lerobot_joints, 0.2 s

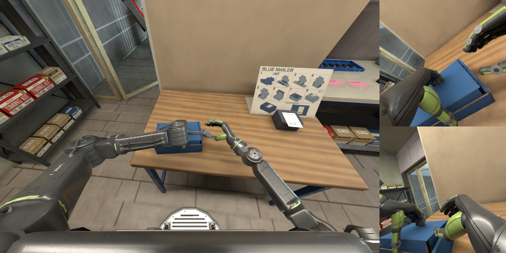R joints 2 30 -21 104 115 -15 -34, 483 -88 141, 31 89 -33, 85 -10 52, 41, tips 15 19 125, 21 74 126, 4 75 125, -12 75 122, -28 77 109. L joints 58 24 -80 111 16 -92 82, 477 31 105, 14 1 -99, -99 -4 -14, 89, tips 15 16 122, 21 -88 125, 4 -89 125, -12 -89 121, -28 -95 107. Torso joints 459. Base. Head 0 50. Camera 100 -1 624, 64 0 -77, 0 -100 0
{"right_j1.pos": 2.0, "right_j2.pos": 30.0, "right_j3.pos": -21.1, "right_j4.pos": 103.9, "right_j5.pos": 115.1, "right_j6.pos": -15.5, "right_j7.pos": -33.5, "right_grip.pos": 42, "right_thumb_x.pos": 15.0, "right_thumb_y.pos": 19.0, "right_thumb_z.pos": 124.8, "right_index_x.pos": 20.9, "right_index_y.pos": 74.4, "right_index_z.pos": 125.6, "right_middle_x.pos": 4.2, "right_middle_y.pos": 74.8, "right_middle_z.pos": 124.8, "right_ring_x.pos": -12.1, "right_ring_y.pos": 74.6, "right_ring_z.pos": 121.8, "right_little_x.pos": -27.8, "right_little_y.pos": 76.9, "right_little_z.pos": 109.4, "left_j1.pos": 57.6, "left_j2.pos": 23.6, "left_j3.pos": -80.3, "left_j4.pos": 111.4, "left_j5.pos": 16.0, "left_j6.pos": -92.0, "left_j7.pos": 82.4, "left_grip.pos": 93, "left_thumb_x.pos": 15.1, "left_thumb_y.pos": 15.7, "left_thumb_z.pos": 121.6, "left_index_x.pos": 21.0, "left_index_y.pos": -88.2, "left_index_z.pos": 125.2, "left_middle_x.pos": 4.0, "left_middle_y.pos": -88.9, "left_middle_z.pos": 125.5, "left_ring_x.pos": -12.2, "left_ring_y.pos": -89.0, "left_ring_z.pos": 121.4, "left_little_x.pos": -27.7, "left_little_y.pos": -95.0, "left_little_z.pos": 106.9, "t1.pos": 459.2, "forward.pos": 0.0, "left.pos": 0.0, "turn_left.pos": 0.0, "pan.pos": 0.0, "tilt.pos": 50.0}

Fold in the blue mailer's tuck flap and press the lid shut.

{"right_j1.pos": 0.8, "right_j2.pos": 31.2, "right_j3.pos": -19.7, "right_j4.pos": 104.6, "right_j5.pos": 114.6, "right_j6.pos": -14.8, "right_j7.pos": -33.7, "right_grip.pos": 32, "right_thumb_x.pos": 15.0, "right_thumb_y.pos": 25.0, "right_thumb_z.pos": 124.8, "right_index_x.pos": 20.9, "right_index_y.pos": 68.4, "right_index_z.pos": 125.6, "right_middle_x.pos": 4.2, "right_middle_y.pos": 70.8, "right_middle_z.pos": 125.8, "right_ring_x.pos": -12.1, "right_ring_y.pos": 69.6, "right_ring_z.pos": 121.8, "right_little_x.pos": -27.8, "right_little_y.pos": 72.8, "right_little_z.pos": 109.4, "left_j1.pos": 57.7, "left_j2.pos": 23.5, "left_j3.pos": -79.9, "left_j4.pos": 111.0, "left_j5.pos": 16.9, "left_j6.pos": -91.9, "left_j7.pos": 82.0, "left_grip.pos": 93, "left_thumb_x.pos": 15.0, "left_thumb_y.pos": 15.7, "left_thumb_z.pos": 121.6, "left_index_x.pos": 20.4, "left_index_y.pos": -87.9, "left_index_z.pos": 125.6, "left_middle_x.pos": 4.0, "left_middle_y.pos": -88.1, "left_middle_z.pos": 125.1, "left_ring_x.pos": -12.2, "left_ring_y.pos": -88.9, "left_ring_z.pos": 121.4, "left_little_x.pos": -27.9, "left_little_y.pos": -96.1, "left_little_z.pos": 106.8, "t1.pos": 459.3, "forward.pos": 0.0, "left.pos": 0.0, "turn_left.pos": 0.0, "pan.pos": 0.0, "tilt.pos": 50.0}
